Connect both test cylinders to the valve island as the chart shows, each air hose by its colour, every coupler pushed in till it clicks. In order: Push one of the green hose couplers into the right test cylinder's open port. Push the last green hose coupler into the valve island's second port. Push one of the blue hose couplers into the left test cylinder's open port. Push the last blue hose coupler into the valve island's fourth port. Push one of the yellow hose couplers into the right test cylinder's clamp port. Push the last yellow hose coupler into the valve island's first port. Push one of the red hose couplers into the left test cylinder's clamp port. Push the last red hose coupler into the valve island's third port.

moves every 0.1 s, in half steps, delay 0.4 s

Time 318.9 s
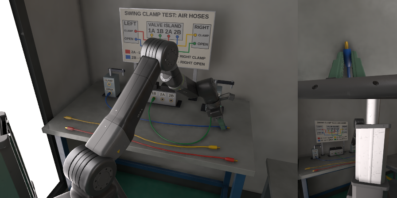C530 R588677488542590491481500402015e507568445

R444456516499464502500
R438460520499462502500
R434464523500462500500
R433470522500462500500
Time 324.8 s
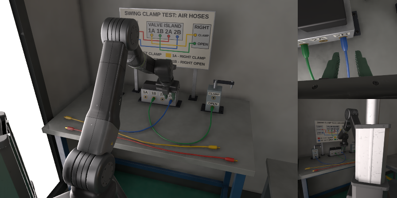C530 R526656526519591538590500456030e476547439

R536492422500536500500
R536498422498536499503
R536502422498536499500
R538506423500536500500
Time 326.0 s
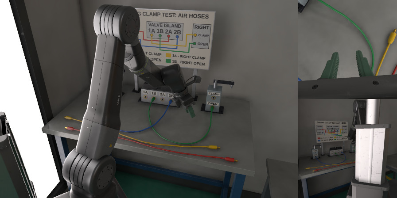C530 R548654476540591512529500404033e480538420

R531528450499528497500
R526528457498522499500
R521524465500514500500
R516518472500508500500
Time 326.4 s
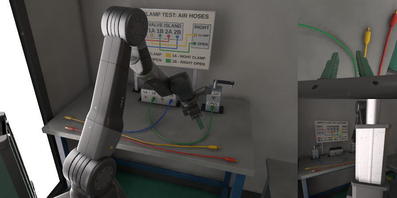C530 R557659462542591501503500400033e486540420

R509508484
hold
R498498499
hold
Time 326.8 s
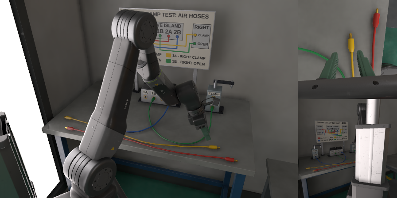C530 R562665453542591495489500401036e491542421

R499500497500500500496
R503512497
R508524497500500500492
R512532496
R514532497
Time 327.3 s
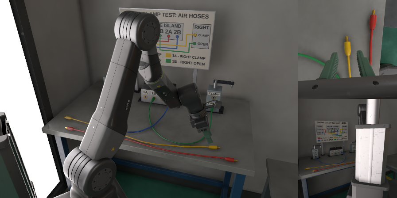C530 R563666452542591494488500401036e492543421

R512528496
R510524497
R508518497
R505514498
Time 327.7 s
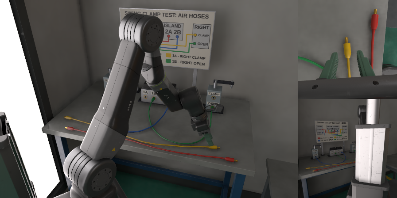C530 R565672452542591494488499401036e497546424

R503506499
hold
hold
R499498497500500500472
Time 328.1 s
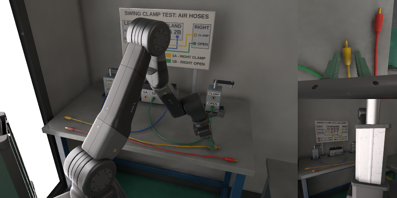C530 R568677451542591494488499401028e500549426

hold
hold
hold
hold
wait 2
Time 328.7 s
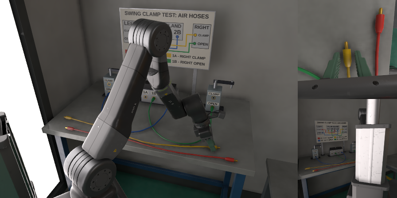C530 R568677451542591494488499401020e501549426

hold
R491482501
R484464502501496498500
R482454508501486498500
R485456515500476500500
R492456525499470502500
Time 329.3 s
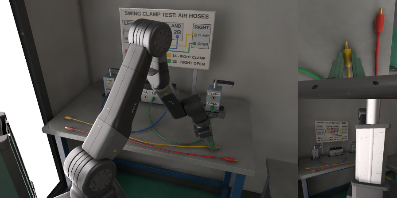C530 R568676451542591494488499401015e500548426

R499454534500466500500
R503456540502464501500
R504458543502464501500
R507464546500464500500
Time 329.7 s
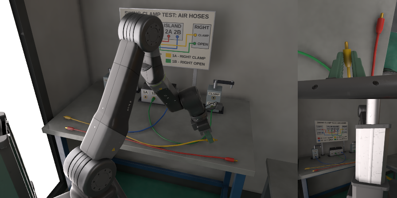C530 R565667455542591501504499400015e493543421

R511466548500464500500
R512472550500464500500
R513476553500462500500
R512484555500462500500
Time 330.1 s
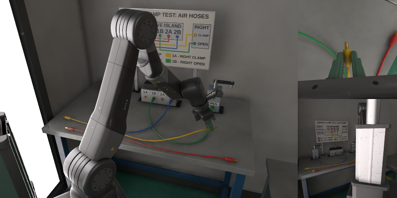C530 R566658465540591513531500405015e489541419

R512488555500464500500
R511494557500464500500
R513498557500462500500
R514502555500462500500
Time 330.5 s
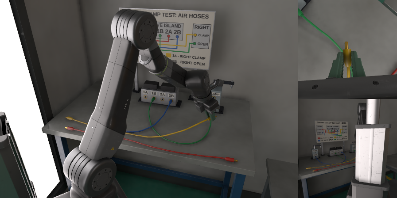C530 R569653477535591523556500417014e490542421

R515504554502464501500
R514506555502464501500
R514506555501464498500
R513504553501466498500
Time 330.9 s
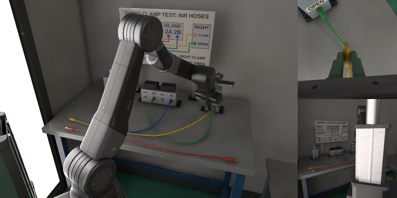C530 R572653489527591532576500436014e495546426

R513502548500470500500
R512502544500476500500
R511504541502484501500
R509502536502492501500
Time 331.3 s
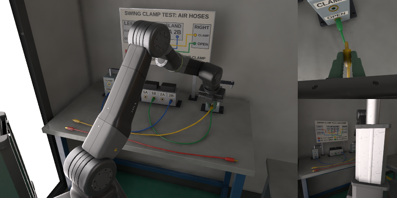C530 R575655502518591538591500458015e501553432

R508500527
R503500514
R501498503501500498500
hold
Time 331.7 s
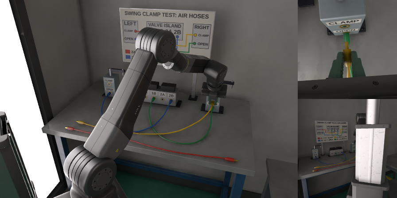C530 R578656511512591540595500470015e505559437

hold
R501500503
R503500508
R504500510
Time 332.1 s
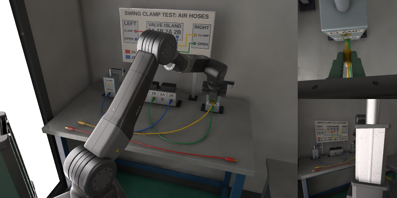C530 R579656513513591540595500470015e506560438

R504498512
R505496513
R505498513
R504498512
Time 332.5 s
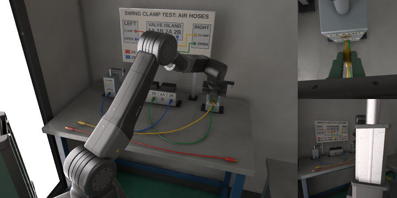C530 R579656515513591540595500470015e506562439

R505500515
R506500517
R507500516
R506500517
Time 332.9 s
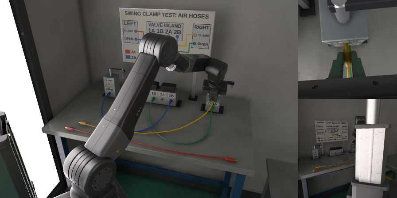C530 R580656518512591540596500470014e507564441

R506500517
R505500513
hold
hold
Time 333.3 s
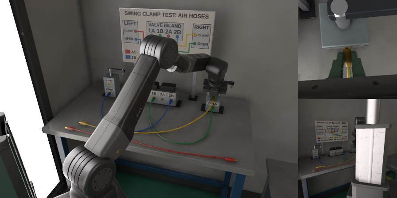C530 R581656520512591539596500471015e508566443

R502500505
R500500500503500497515
R501500498
hold
hold
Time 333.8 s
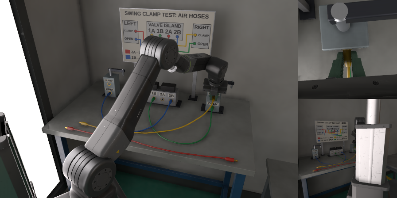C530 R581656520512591539596500470015e508566443

hold
hold
R495494496500500500500
R495480487
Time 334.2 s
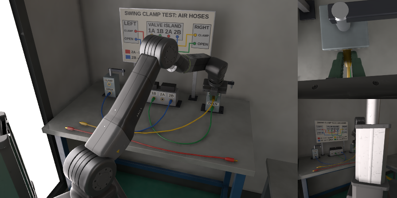C530 R581656520512591540596500471028e508566443

R491464475500498500500
R479452461500492500500
R463452453500482500504
R442460451500472500500
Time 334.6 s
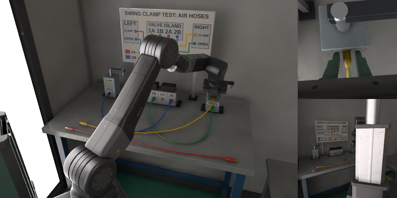C530 R581656520512591540596500471030e507564442

R423476451500466500500
R407494458500464500497
R400504464499462502500
R398508469499462502500
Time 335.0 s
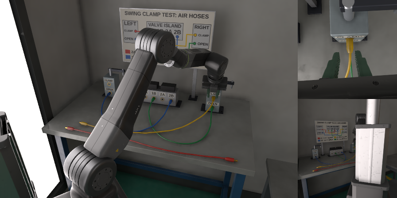C530 R575646512509591541598499480031e502554433

R399508472499462502500
R397506473500462500500
R397504473500462500500
R397502473499462502500
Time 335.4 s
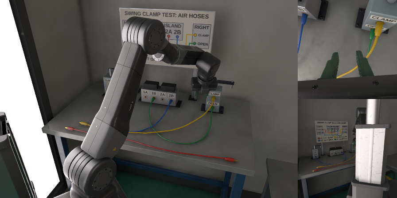C530 R555645503497591542600500507034e493545426

R398502474499462502503
R398502475499462502500
R397502477500462500500
R397506477500462500500
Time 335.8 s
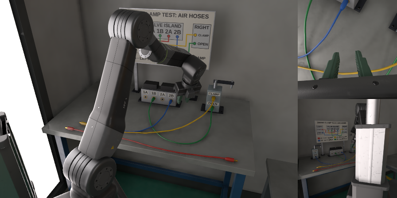C530 R533647498486591540594499535031e484540421

R398508475499462502500
R400512476499462502500
R400518476500462500500
R401524477500462500500
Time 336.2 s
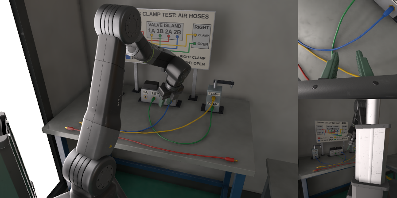C530 R510648493475591534580499560034e476536417

R403530478500464500505
R409538480499464502500
R417540481499466502500
R429540484500470500500
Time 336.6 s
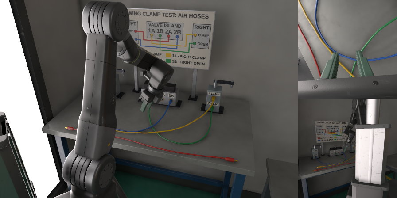C530 R488652488466591525559500581034e469535416

R441536487500476500505
R455530488499486502497
R469520492
R483510493502498501500
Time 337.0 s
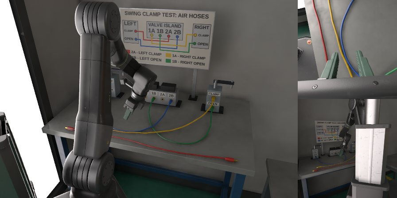C530 R469660484461591515536500593036e464536421

hold
R499500497500500500500
hold
hold
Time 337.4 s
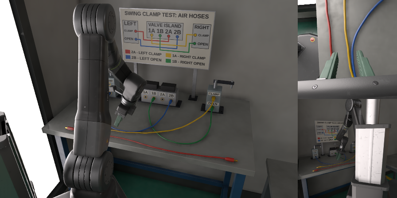C530 R460666482459591511527500596036e462537425

hold
R501498498
hold
R503498499
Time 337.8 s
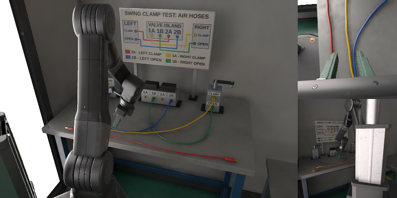C530 R459666482459591511527500596036e462537425

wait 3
R513500495
R528500494500498500500
R537498494
R537498494500498500500
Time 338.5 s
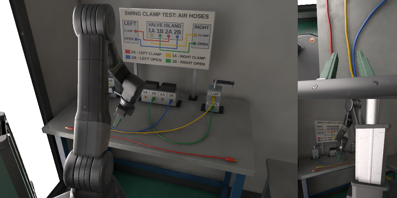C530 R460666482459591511527500596036e462537425

R531498493
R526500495
R515500495
R506498496500498500500
